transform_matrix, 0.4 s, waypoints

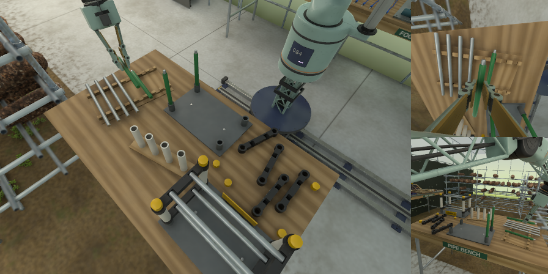R 936 -501 146, 8 33 -94, -98 21 -1, 18. Camera 1248 312 777, -39 -36 -85, -69 72 1
matrix: -0.191 -0.978 0.079 0.936 -0.922 0.206 0.329 -0.501 -0.338 -0.010 -0.941 0.146; gripper: 0.018

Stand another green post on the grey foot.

matrix: -0.197 -0.980 0.010 0.927 -0.979 0.198 0.050 -0.389 -0.051 0.001 -0.999 0.271; gripper: 0.000
